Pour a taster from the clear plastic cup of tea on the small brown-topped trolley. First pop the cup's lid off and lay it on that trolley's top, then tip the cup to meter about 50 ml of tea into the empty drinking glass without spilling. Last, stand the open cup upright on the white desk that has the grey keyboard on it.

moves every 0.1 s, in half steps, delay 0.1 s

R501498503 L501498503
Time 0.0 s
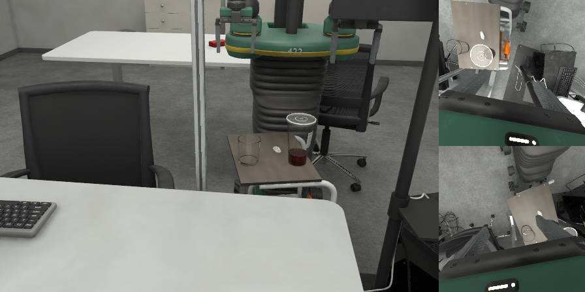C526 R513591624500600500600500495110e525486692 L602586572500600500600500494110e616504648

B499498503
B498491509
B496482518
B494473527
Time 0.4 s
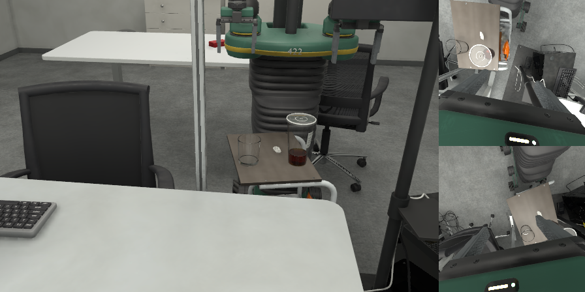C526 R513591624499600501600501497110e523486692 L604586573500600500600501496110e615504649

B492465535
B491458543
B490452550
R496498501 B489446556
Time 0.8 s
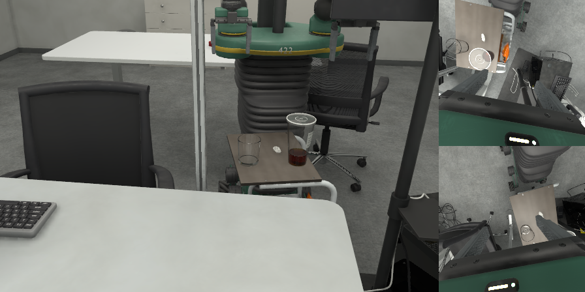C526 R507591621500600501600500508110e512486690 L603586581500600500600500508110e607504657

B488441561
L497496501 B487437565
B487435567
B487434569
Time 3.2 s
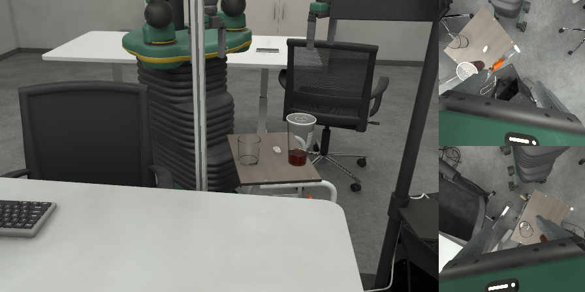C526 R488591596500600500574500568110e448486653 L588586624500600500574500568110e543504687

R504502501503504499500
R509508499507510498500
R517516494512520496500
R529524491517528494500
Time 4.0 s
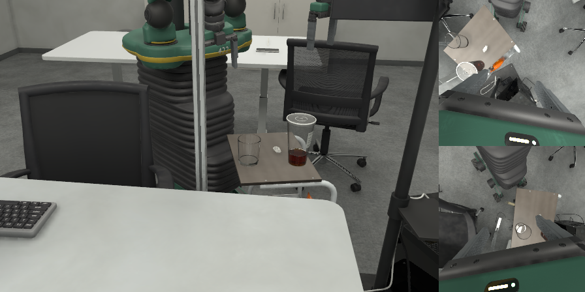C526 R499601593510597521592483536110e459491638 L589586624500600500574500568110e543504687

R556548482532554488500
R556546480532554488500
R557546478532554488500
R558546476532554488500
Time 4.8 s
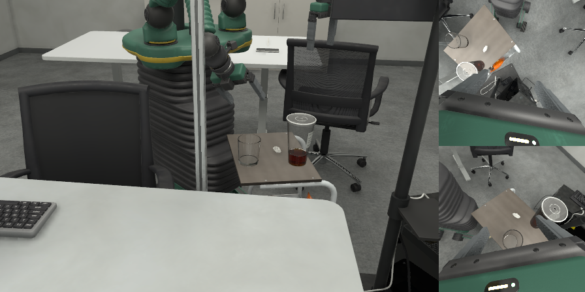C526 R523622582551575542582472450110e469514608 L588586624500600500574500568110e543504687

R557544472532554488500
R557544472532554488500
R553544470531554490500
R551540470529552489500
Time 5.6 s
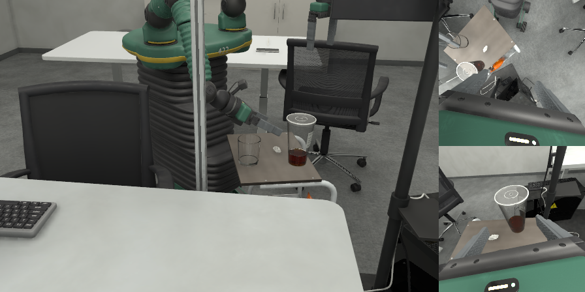C526 R544640570583551522527498404110e467538593 L588586624500600500574500568110e543504687

R506502500503508499500
hold
hold
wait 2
R499494504
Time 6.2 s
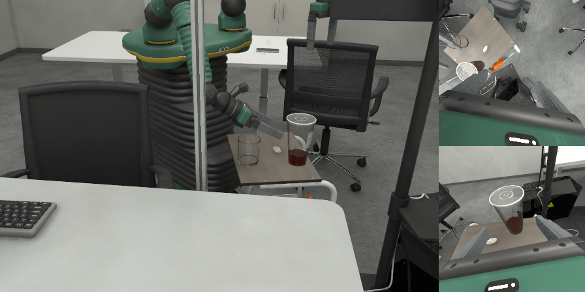C526 R546641570584550519522500402110e466540592 L588586624500600500574500568110e543504687

R501492504
hold
hold
hold
R503500503500500500497
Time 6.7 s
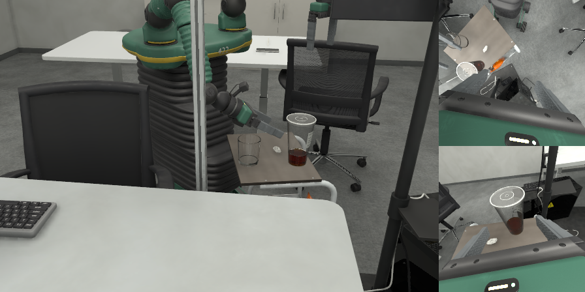C526 R546641570584550519522500402110e466539592 L588586624500600500574500568110e543504687

R509502505
R521506508500500500497
R531510509
R541518511500500500497
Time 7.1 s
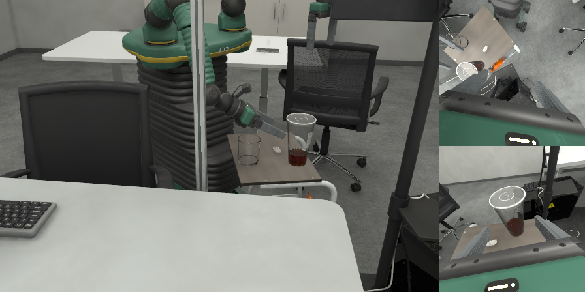C526 R549642571584550520522500403105e468541592 L588585624500600500574500568110e543504687

R548522513
R554522515498500499497e535532509
R556522516
R554524515
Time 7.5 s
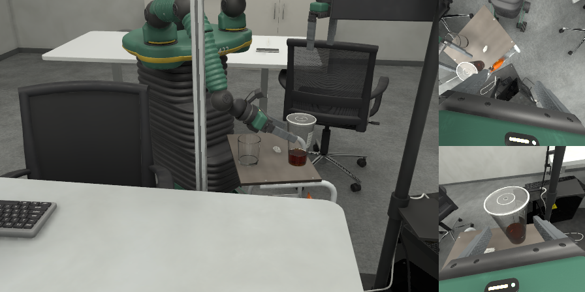C526 R560648573584550520523500403099e473547593 L588586624500600500574500568110e543504687

R550522514
R543518511
R535512510
R523508508500500500497
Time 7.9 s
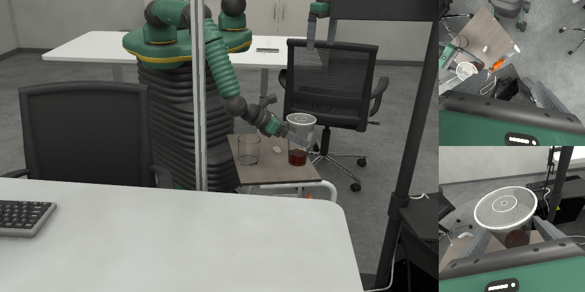C526 R570653575584550520523500403099e480554595 L588586624500600500574500568110e543504687

R513504505
R505500504
hold
hold
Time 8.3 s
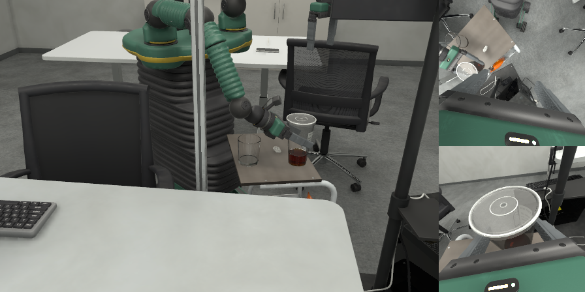C526 R573654576584550520523500403096e482557596 L588586624500600500574500568110e543504687

hold
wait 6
R497498501500500500497
hold
R499496502500500500497
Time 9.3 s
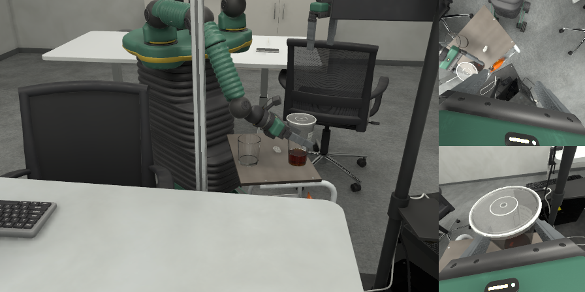C526 R572654576584550520523500403093e481557596 L588586624500600500574500568110e543504687

hold
R499496502498500499497
hold
R499496502500500500497
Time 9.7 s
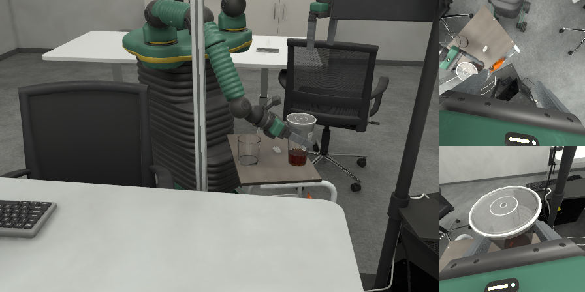C526 R573654576584550520523500403087e481557596 L588586624500600500574500568110e543504687

hold
R499496502500500500497
hold
R499496502501500498497
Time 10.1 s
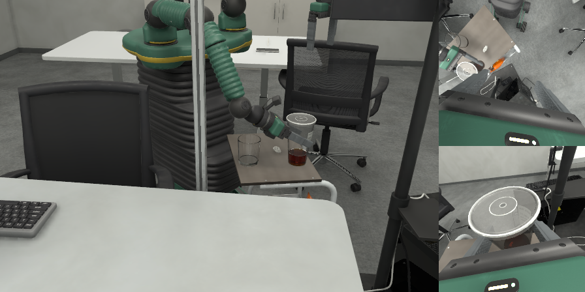C526 R573654576584550520523500403083e481557596 L588586624500600500574500568110e543504687

hold
R499498502500500500497
hold
R499498502500500500497
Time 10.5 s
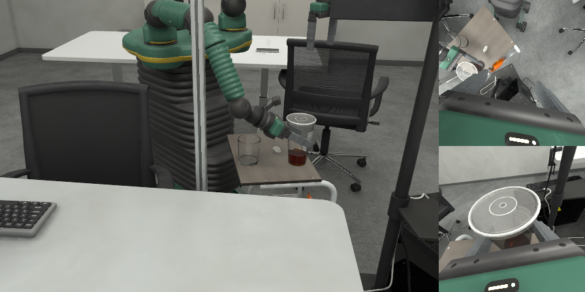C526 R573654576585550520523500403082e481557596 L588585624500600500574500568110e543504687

hold
Le515504505
R499498502500500500497 Le524506511
Le526506511
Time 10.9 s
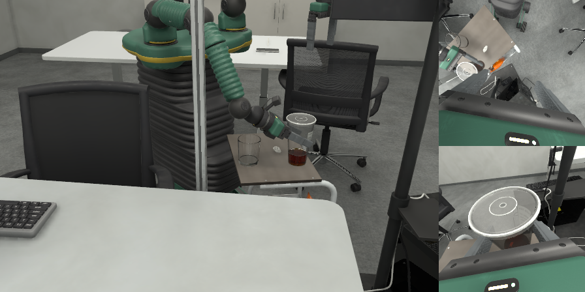C526 R573654576585549520523500403082e481557596 L588585624500600500574500568110e544504688

R499496502 L497498501e522506510
R499486502 L492502499500496500500e513504505
R496474505 L484506496500490500500
R486466516500496500500 L469512491500482500500
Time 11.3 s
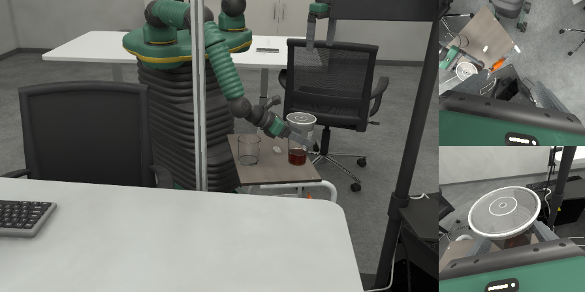C526 R573653576585550520523500403081e481556596 L588586624500600500572500569110e548505690

R474468531500490500500 L454520485500474500500
R461476548500484500500 L438532477498464499500
R451486559500482500500 L427538473498454499500
R447490564500480500500e493476502 L419542471500450500500
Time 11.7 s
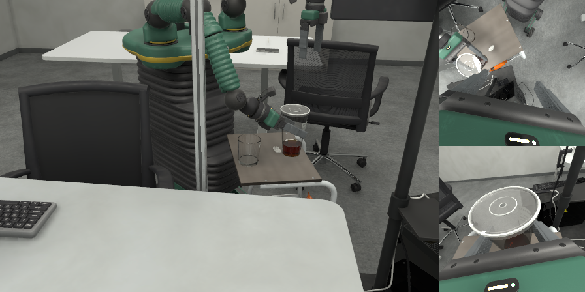C526 R566648583583550526531500405081e479549596 L577592619500600500555500584110e544504688

R447490564500478500500 L415544469500448500500
R449490564500476500500 L414546469500448500500
R449490564500478500500 L416546467498448499500
R452492557500480500500 L417544470498450499500
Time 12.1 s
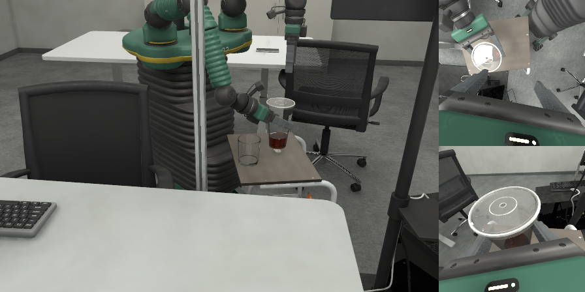C526 R555646597578550539545500411081e477543596 L559603612500600501519499598110e537505682

R458492551500482500500 L423540472497452501500
R466492541500486500500 L436534477499460502500
R476494532502490501500 L449526482500468500500
R484496522502492501500 L465516490498478499500
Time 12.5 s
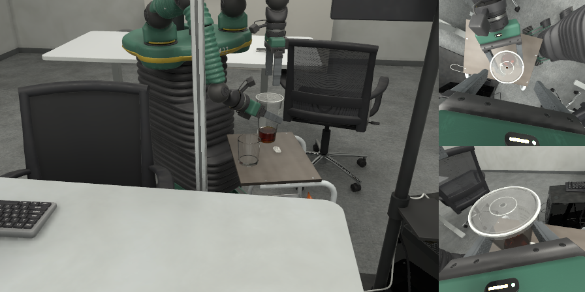C526 R547645606573550547554499416081e475539596 L544611606500600501486499599110e530508676

R490496516 L481508495498488499500
L494502500500494500500
hold
R501496503500498500500
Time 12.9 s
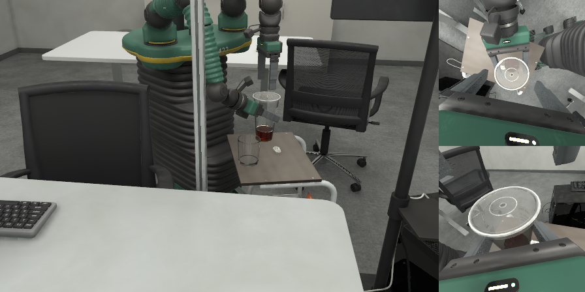C526 R545645608572550549556500417081e474538596 L540614605500600501477500597110e527510673

hold
hold
hold
hold
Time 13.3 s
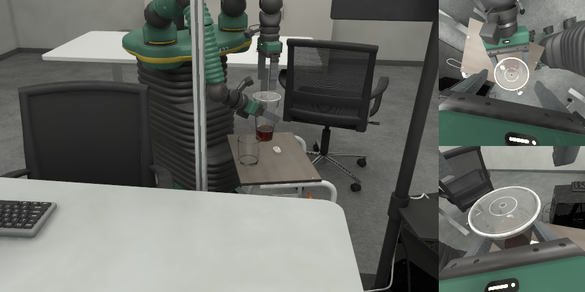C526 R545645608571550550557500418081e475539596 L540614605500600500478500597110e527510673

L499494504
L498494506
hold
L501496504
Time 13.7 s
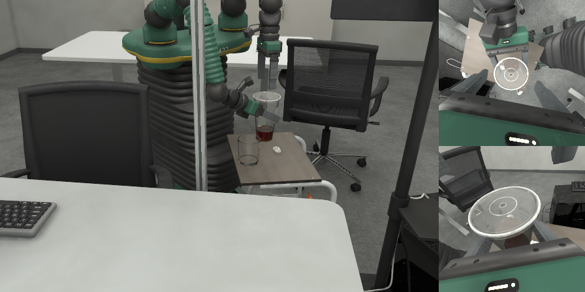C526 R545645608571550550557500418081e475539596 L540613605500600500478500597110e527510674

hold
hold
L501510503
L504522501497500501500
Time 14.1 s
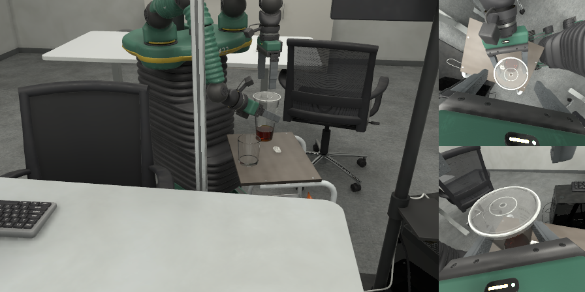C526 R545645608571550550557500418081e475539596 L540613605500600500478500597110e527510674

L506532502
L506536502
L503534503
L501528503
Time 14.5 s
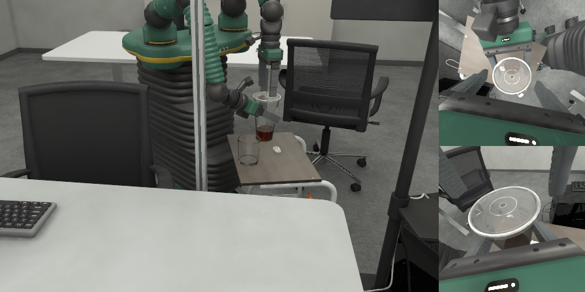C526 R545645608571550550557500418081e475539596 L541621605500600500478500597110e528512672

L501520503
L501514503
L499508504
L499504504
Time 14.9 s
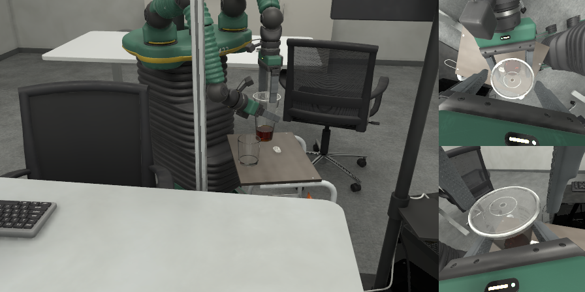C526 R545645608571550550557500418081e475539596 L541626605500600500478500597110e528515670

hold
hold
hold
R499496502498500499497 L499496502500500500497
